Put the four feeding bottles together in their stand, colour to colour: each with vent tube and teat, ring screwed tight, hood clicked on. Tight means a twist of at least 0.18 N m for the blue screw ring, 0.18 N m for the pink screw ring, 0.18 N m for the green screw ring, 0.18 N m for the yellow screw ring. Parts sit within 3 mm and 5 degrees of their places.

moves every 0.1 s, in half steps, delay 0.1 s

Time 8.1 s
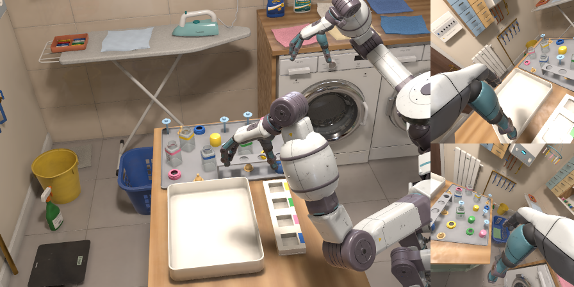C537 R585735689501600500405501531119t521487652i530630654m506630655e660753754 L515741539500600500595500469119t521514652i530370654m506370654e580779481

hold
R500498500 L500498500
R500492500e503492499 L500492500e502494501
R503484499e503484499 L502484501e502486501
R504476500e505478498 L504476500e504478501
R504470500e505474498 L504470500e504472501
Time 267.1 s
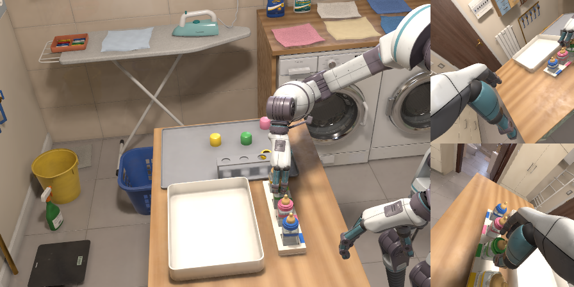C537 R543785564499600503498503400058t521519653i530597654m506598655e592763682 L582730439500600500599500486119t521514652i530370654m506370654e713711408

R500498500498392495500
R498502499500388496500
R499508497501384496500e434484410
R497510497501384496500
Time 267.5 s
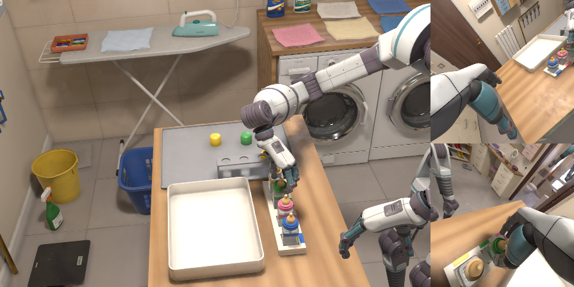C537 R543786565499600501571501430058t521519653i530597654m506598655e579759669 L582730439500600500599500486119t521514652i530370654m506370654e713711408

R497512497503390497500t500502500i500499500m500498500
R497506497503426499500t500505500i500495500m500495500
R501502498503470499500t500509500i500492500m500492500
R502500501503494499500t500511500i500490500m500490500
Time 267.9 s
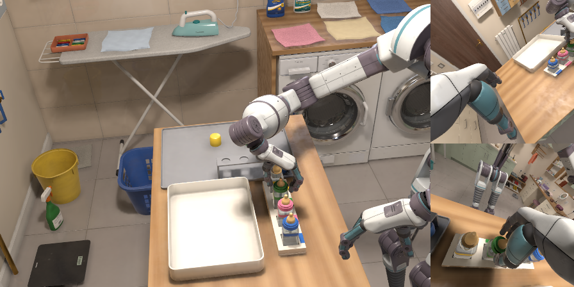C537 R543787564500600500597500476049t521523653i530593655m506593655e572756657 L582731439500600500599500486119t521514652i530370654m506370654e713711408

Rt500502500i500497500m500498500
Rt501504499i499497499m500500499
Rt502511498i499494499m500499499
Rt502517497i499490498m500496499
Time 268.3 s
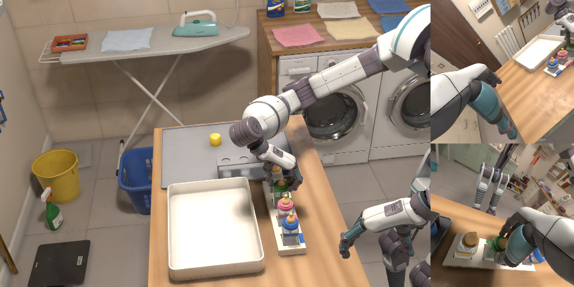C537 R543787564500600501597500476044t521526653i530591654m506590654e571756656 L582731439500600500599500486119t521514652i530370654m506370654e713711408

R500500500500506500500
R502500501499542502500t501517497i500487498m501493499e503474553
R501502503499586502500e519472595
R500502504497610501500
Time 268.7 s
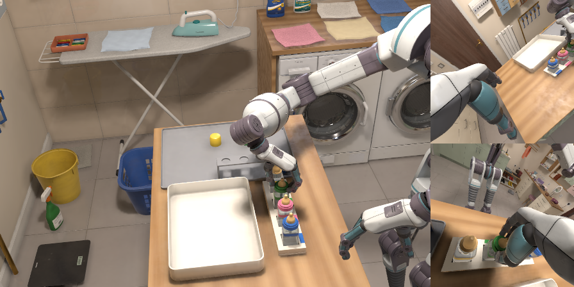C537 R543787564499600502586502448043t521526653i530590655m506589654e573752666 L582730439499600500599501486119t521514652i530370654m506370654e713711408

R502506505496614499500
R501504503497610501500
R500504500497606501500
R500506500497600503500t503518496
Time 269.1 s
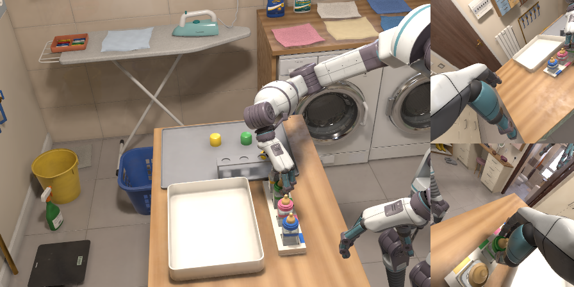C537 R543788564501600503522502403042t520526653i530589655m506589654e584754684 L582731439499600500599501486119t521514652i530370654m506370654e713711408

R500506500497594503500
R502506501497590501500
R501504498497586501500
R501504496499582502500e525528497
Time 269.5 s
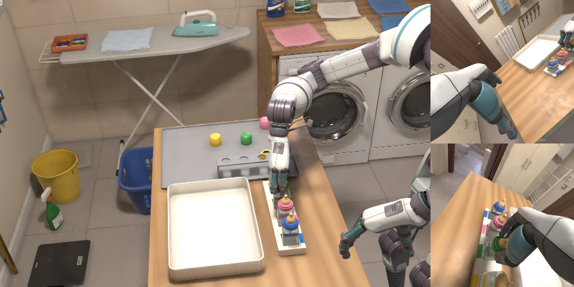C537 R543788564502600501458501409042t520526653i530590655m506589654e593757690 L582731439500600500599500486119t521514652i530370654m506370654e713711408

R501504496501584503500
R501506498501596503500
R499506497502610501500
R499506497504616501500
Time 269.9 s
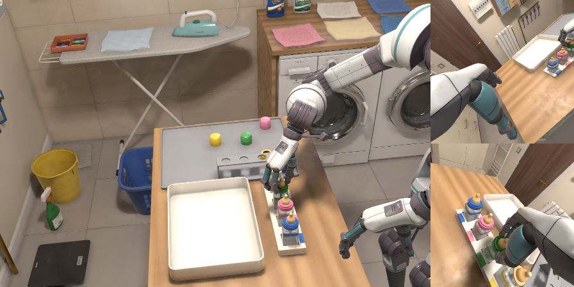C537 R543788564502600499410501457042t520526653i530589655m506588654e597769680 L582731439500600500599500486119t521514652i530370654m506370654e713711408

R500506496504602501500t504518497
R501506496504560501500
hold
hold
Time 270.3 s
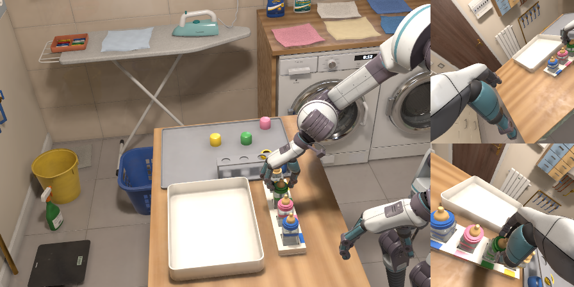C537 R543788563501600499400501503042t521526653i530589655m506588654e598779665 L582731439500600500599500486119t521514652i530370654m506370654e713711408

R500506500503500499500t503517497i499490498m500496499
Rt501508499i500495499m500498499
R499506497t499500500i501500500m500501500
Rt500499500i500501500
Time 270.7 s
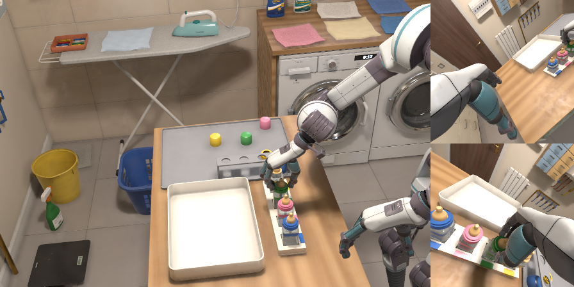C537 R543788563501600500400501503044t521525653i531590655m506589654e598779664 L582731439500600500599500486119t521514652i530370654m506370654e713711408

Rm500501500
Rt501500500i499501500m500501500
Rt500499500i500502500m500502500
Rt500496500i500505500m500506500
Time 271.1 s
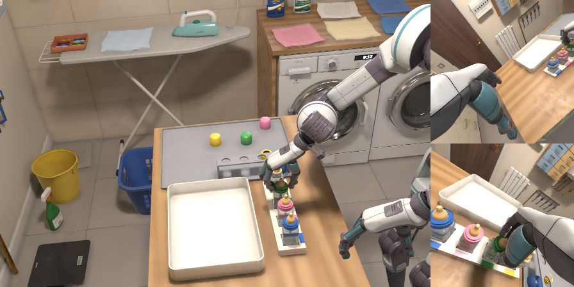C537 R543788563501600500400501503047t521523653i530591655m506590654e598779664 L582730439500600500599500486119t521514652i530370654m506370654e713711408

Rt501496500m500505500
Rt501498500
R500500500500498500500i499500500
R500494500500466500500t500499500i500502500m500502500
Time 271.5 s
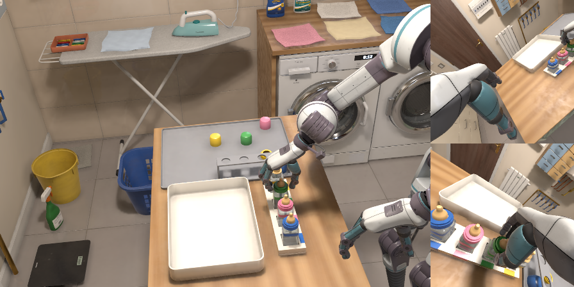C537 R543788563501600500400501503055t521520653i530596655m506595654e598779664 L582730439500600500599500486119t521514652i530370654m506370654e713711408

R500484500500422500500e487442589
R501482503500394500500e483418616
R502486505498386499500t500499500e485410612
R502492505494390498500e485418589
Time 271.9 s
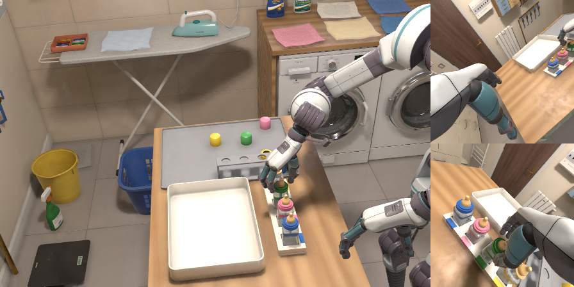C537 R543786563500600503420502440057t521519653i530597655m506597654e594765683 L582730439500600500599500486119t521514652i530370654m506370654e713711408

R501494503494398498500
R501498503497404497500
R499498502497408497500
R497498501497408497500
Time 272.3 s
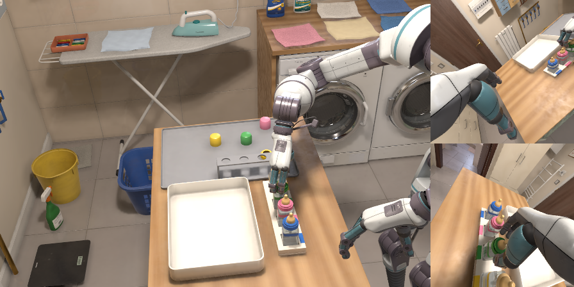C537 R543785564499600502479502402058t521519653i530597655m506597654e589752691 L582730439500600500599500486119t521514652i530370654m506370654e713711408

R499500502500406496500
R499498502500402496500e456496442
R500500500500396496500
R499506497501390496500
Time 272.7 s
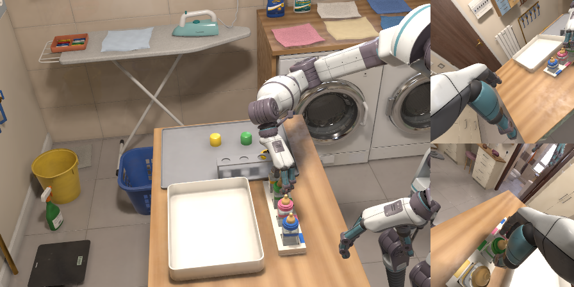C537 R543785565499600501548501412058t521519653i530597655m506597654e580750681 L582730439500600500599500486119t521514652i530370654m506370654e713711408

R499512497503386497500
R497512497503384497500
R499508497503408497500t500504500i500496500m500497500
R499504497503454499500t500507500i500493500m500493500
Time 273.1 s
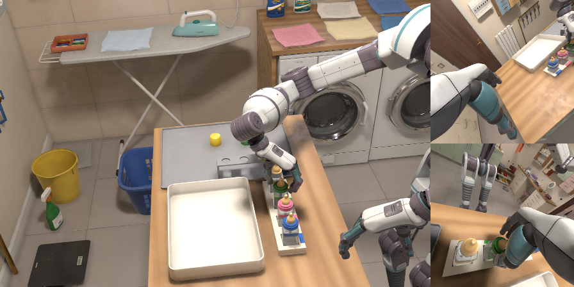C537 R543788564500600500596500471057t521519653i530597655m506597654e569749662 L582731439500600500599500486119t521514652i530370654m506370654e713711408

Rt500510500i500490500m500490500
Rt500511500i500489500m500489500
Rt500503500i500498500m500501500
Rt501509498i499494498m500502499
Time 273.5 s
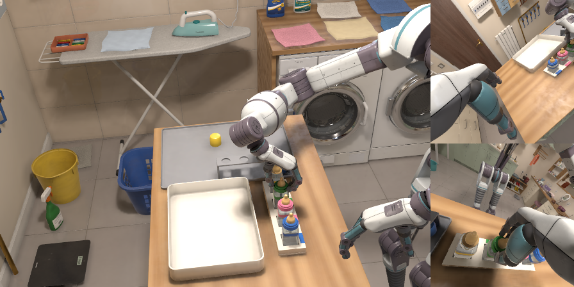C537 R543788564500600501597501476043t521525654i530590655m506587655e568748660 L582730439500600500599500486119t521514652i530370654m506370654e713711408

Rt502517496i499491497m500500498
hold
R502500501500524500500t502517496i500486497m500495499e503492527
R501500503500568500500t502516497
